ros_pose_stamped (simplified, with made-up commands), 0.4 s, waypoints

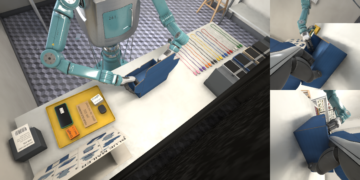R 515 -109 20, 56 19 -80, -5 98 20, 10, tips 13 32 124, 21 56 125, 4 58 125. L 487 111 57, 25 -18 -95, -1 98 -19, 3, tips 15 -36 124, 21 -54 125, 4 -54 126. Base. Camera 892 -429 890, -38 32 -87, 56 83 6
right_pose: {position: {x: 0.5149, y: -0.1088, z: 0.0200}, orientation: {x: 0.004, y: 0.949, z: 0.104, w: 0.297}}
right_gripper: {position: 0.0101}
right_thumb: {thumb_x: 0.0133, thumb_y: 0.0318, thumb_z: 0.1239}
right_index: {index_x: 0.0212, index_y: 0.0559, index_z: 0.1246}
right_middle: {middle_x: 0.0039, middle_y: 0.0580, middle_z: 0.1253}
left_pose: {position: {x: 0.4865, y: 0.1114, z: 0.0568}, orientation: {x: -0.016, y: 0.988, z: -0.094, w: 0.124}}
left_gripper: {position: 0.0031}
left_thumb: {thumb_x: 0.0150, thumb_y: -0.0361, thumb_z: 0.1241}
left_index: {index_x: 0.0212, index_y: -0.0540, index_z: 0.1247}
left_middle: {middle_x: 0.0043, middle_y: -0.0543, middle_z: 0.1264}
base: {forward: 0.0000, left: 0.0000, turn_left: 0.000}

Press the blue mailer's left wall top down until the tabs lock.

right_pose: {position: {x: 0.5083, y: -0.1103, z: 0.0397}, orientation: {x: -0.016, y: 0.974, z: 0.104, w: 0.202}}
right_gripper: {position: 0.0235}
right_thumb: {thumb_x: 0.0138, thumb_y: 0.0269, thumb_z: 0.1239}
right_index: {index_x: 0.0212, index_y: 0.0656, index_z: 0.1251}
right_middle: {middle_x: 0.0038, middle_y: 0.0652, middle_z: 0.1253}
left_pose: {position: {x: 0.4868, y: 0.1117, z: 0.0560}, orientation: {x: -0.016, y: 0.988, z: -0.095, w: 0.124}}
left_gripper: {position: 0.0000}
left_thumb: {thumb_x: 0.0210, thumb_y: -0.0631, thumb_z: 0.1121}
left_index: {index_x: 0.0193, index_y: -0.0320, index_z: 0.1128}
left_middle: {middle_x: 0.0044, middle_y: -0.0454, middle_z: 0.1222}
